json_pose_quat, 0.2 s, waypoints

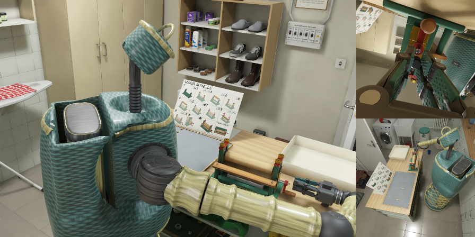R 744 -101 81, -65 76 0, -76 -65 1, 15. Base. Camera -175 -1015 908, 32 85 -41, 94 -34 4
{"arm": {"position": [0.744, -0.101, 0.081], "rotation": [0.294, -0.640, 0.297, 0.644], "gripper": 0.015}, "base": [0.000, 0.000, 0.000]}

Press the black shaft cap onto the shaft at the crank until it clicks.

{"arm": {"position": [0.743, -0.102, 0.068], "rotation": [0.293, -0.642, 0.298, 0.643], "gripper": 0.009}}
